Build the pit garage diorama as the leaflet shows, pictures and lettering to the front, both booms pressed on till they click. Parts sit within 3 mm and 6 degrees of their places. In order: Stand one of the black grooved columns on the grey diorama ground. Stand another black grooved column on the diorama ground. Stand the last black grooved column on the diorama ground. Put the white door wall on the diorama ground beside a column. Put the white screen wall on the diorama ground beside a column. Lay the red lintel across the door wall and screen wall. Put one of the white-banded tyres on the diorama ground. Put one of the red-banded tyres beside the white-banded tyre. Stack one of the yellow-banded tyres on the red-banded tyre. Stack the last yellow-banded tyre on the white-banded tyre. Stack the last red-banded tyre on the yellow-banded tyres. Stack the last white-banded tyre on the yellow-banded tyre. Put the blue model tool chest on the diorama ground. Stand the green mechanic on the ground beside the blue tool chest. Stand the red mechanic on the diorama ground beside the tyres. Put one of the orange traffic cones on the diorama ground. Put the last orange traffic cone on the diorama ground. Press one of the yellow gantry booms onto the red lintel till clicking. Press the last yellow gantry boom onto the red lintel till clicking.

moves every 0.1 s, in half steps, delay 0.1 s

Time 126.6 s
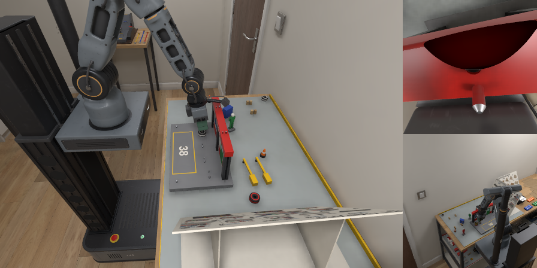C542 R504632408518598501510500400032e449511408

R500504500
hold
hold
hold
R500514500
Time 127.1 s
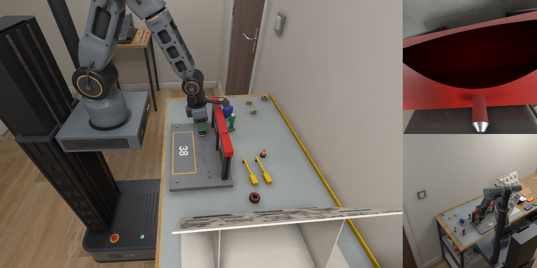C542 R504633408518598501510500400032e450511408

R500526500
R500524500
R500516500
R500508500
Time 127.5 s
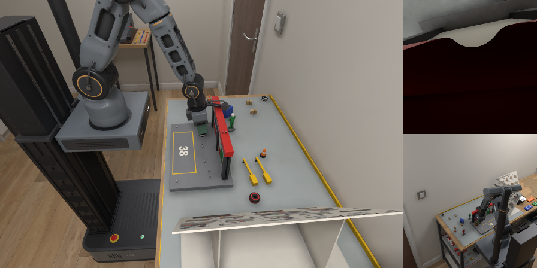C542 R504637408518598501510500400032e454513408

hold
hold
R500502500500500500510
R500502500500500500509
hold
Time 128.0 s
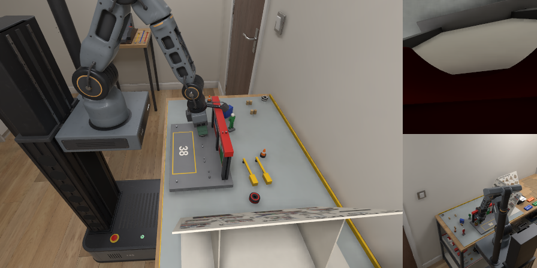C542 R504638408518598501510500400032e454514408

hold
hold
hold
R497488499
R495466498
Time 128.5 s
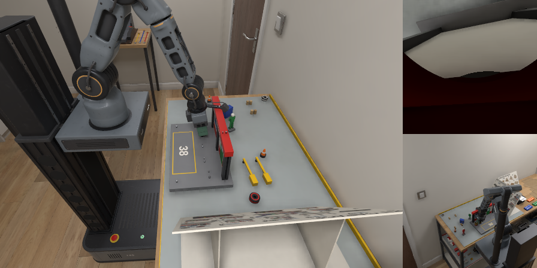C542 R504638408518598501510500400041e455514408

R489440497
R486416496
R489396492
R492380486
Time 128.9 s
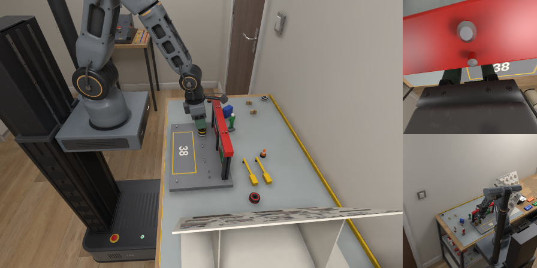C542 R502626407518598501510500400041e442508408

R503380476500500500500
R517392465
R537418455
R554448445500498500500
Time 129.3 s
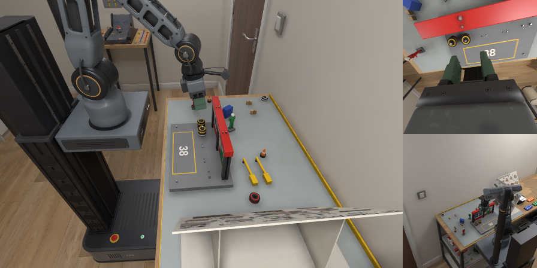C542 R502601402519598502510500400041e424503408

R571484434
R587514425498498501500
R594536418498496501500
R593548417500496500500
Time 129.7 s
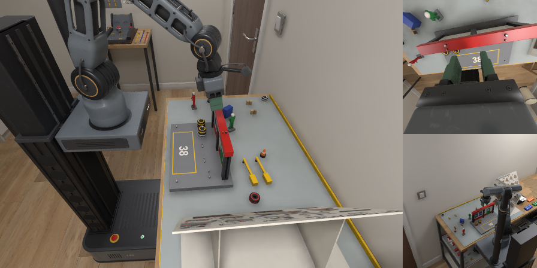C542 R517595388518598502511500401041e435506404

R583552411500496500500
R569548402499494498500
R557546393
R552550387499496498500
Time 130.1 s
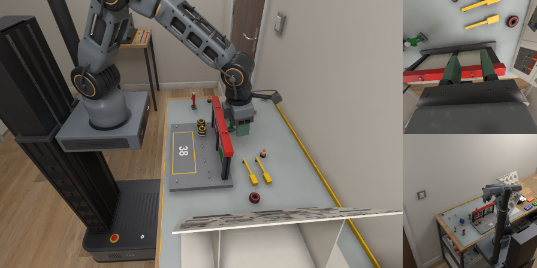C542 R534606369517598503515500401041e456516394

R548562392499496498500
R539576401499496498500
R524590418
R509600442497498499500
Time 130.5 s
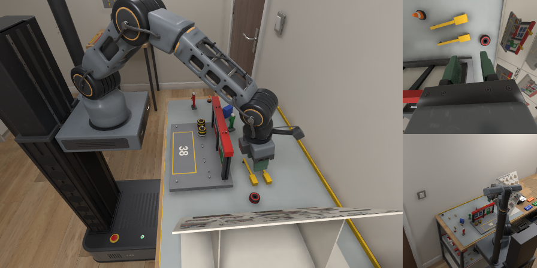C542 R544619346517598503518500402041e468532380

R499592464497498499500
R493570483499498498500
R492542493
hold
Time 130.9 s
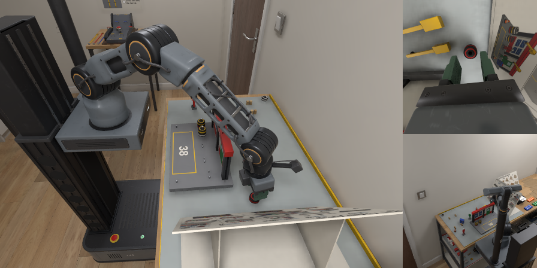C542 R544637337517598503519500402041e473544373

R500504500
hold
hold
R501512502500500500503
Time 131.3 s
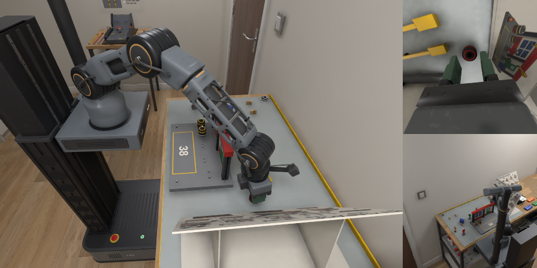C542 R544640336518598503520499402041e474545373

R504526503
R505530502
R505524502
R503518501
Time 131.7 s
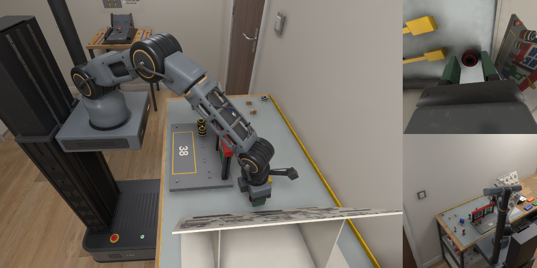C542 R545645337518598503520500402044e475548372

R503514501
hold
hold
R500500500
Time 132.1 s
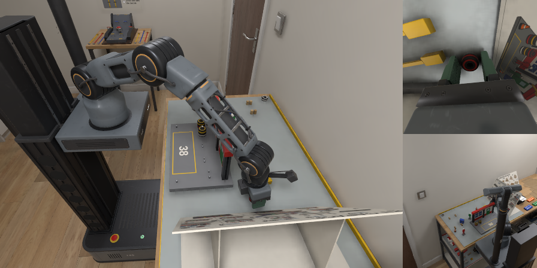C542 R545647337518598503520499402044e476550372

hold
R500500500500500500460
R500500500500500500460
R500500500500500500460
R500500500500500500460
hold
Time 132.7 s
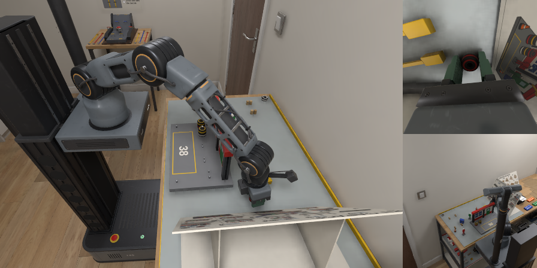C542 R545647337518598503520499402033e476550372

hold
R500496500
R500476500
R499448503
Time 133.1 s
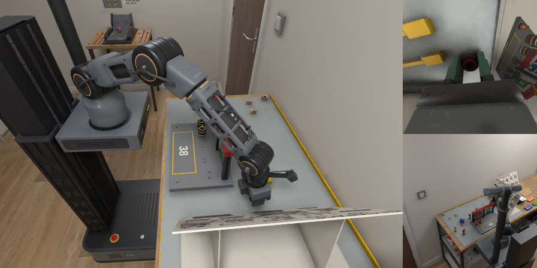C542 R545646337518598503519500402032e476550372

R494416510
R487394518
R478382535501502502500
R469384551501504502500
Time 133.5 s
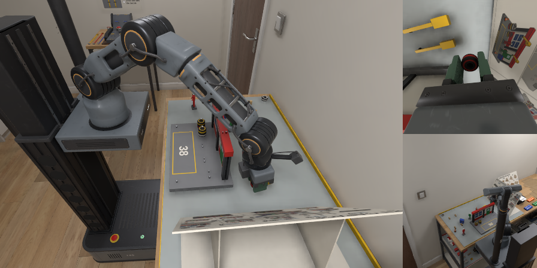C542 R543627340518598503519499402032e471539375

R458396569500506500500
R448412584500506500500
R438428594501506502500
R430446600501506502500
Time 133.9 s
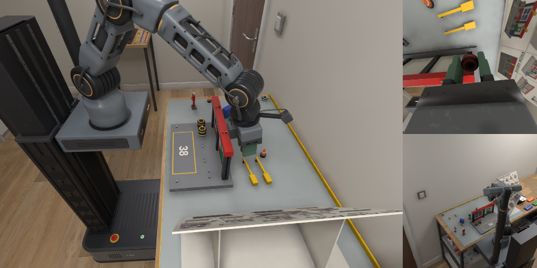C542 R534606356519598502515499401032e458520387

R423466604
R417488603501504502500
R415518599503506501500
R419546593
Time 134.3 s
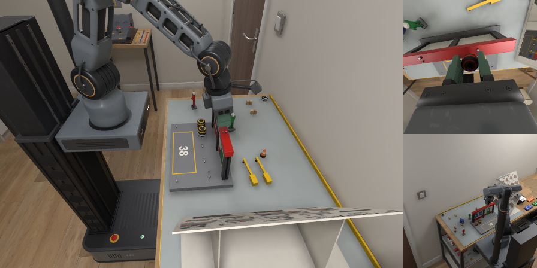C542 R517600378519598501511499401032e441508399

R428568590501502502500
R443582586501502502500
R467588580
R487586571
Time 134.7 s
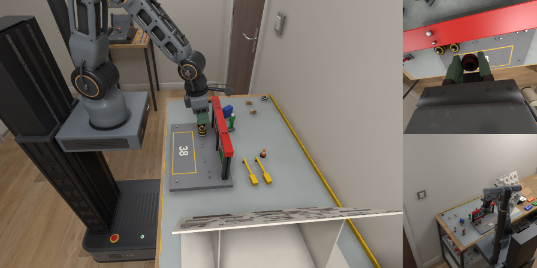C542 R503615397518598501509499400032e434505405

R502568554
R509544536
R507522517
R503506505
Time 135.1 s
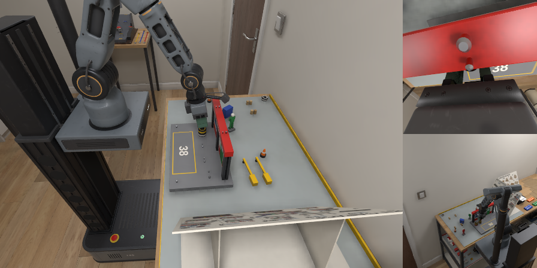C542 R503628407518598501509500400032e445509408

R500500500
hold
hold
R500504500
R500508500
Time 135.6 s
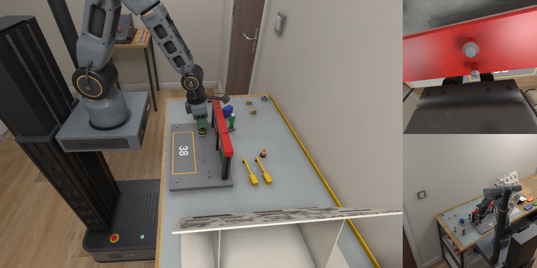C542 R504628408518598502509500400032e446509408

R501510502
R500510500
R500510500
R500510500
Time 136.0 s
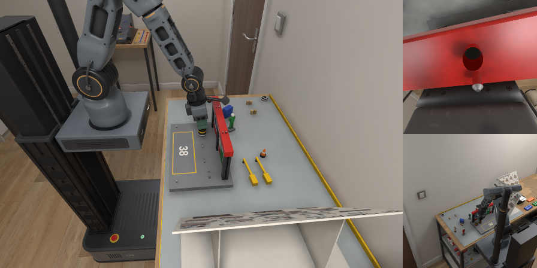C542 R504630408518598502509500400032e448510408

R500510500
R500508500
R500508500
R500508500
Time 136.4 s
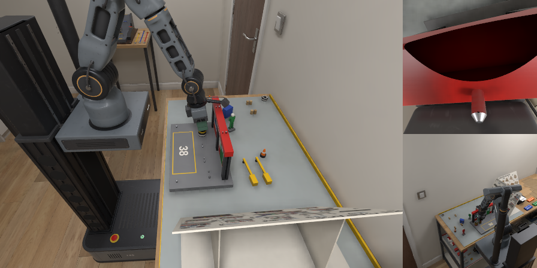C542 R504632408518598502509500400032e450511408

R500506500
hold
hold
R500500500
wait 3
R500500500500500500513
hold
hold
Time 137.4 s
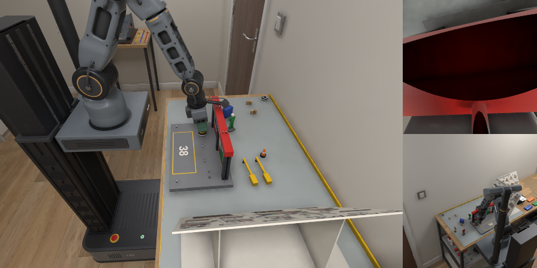C542 R504633408518598502509500400032e451512408

hold
hold
hold
R500492500
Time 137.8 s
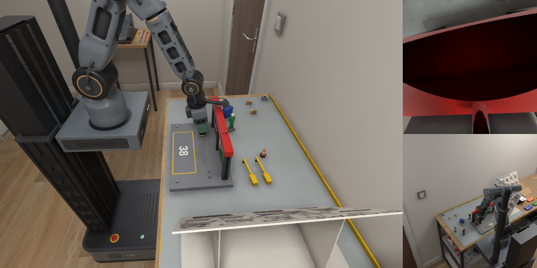C542 R504633408518598502509500400045e451512408

R496474500499498498500
R492452502498492492500
R490426508494478485500
R494412519490462478500
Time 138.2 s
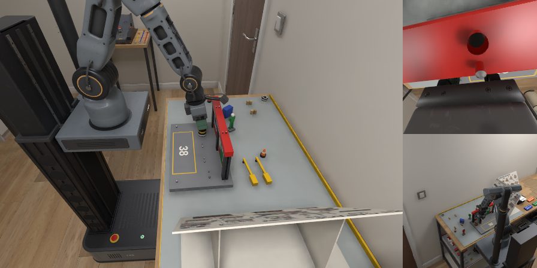C542 R503628408521598501512499401045e445509408

R502412540486446474500
R513422557482436476500
R525440566480432481500
R539460567478430485500
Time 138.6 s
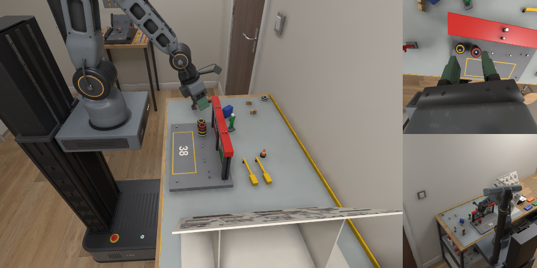C542 R503609416537593502546484413045e424503410

R554482564475430488500
R567498559473432492500
R577512549471434493500
R584522540469434494500
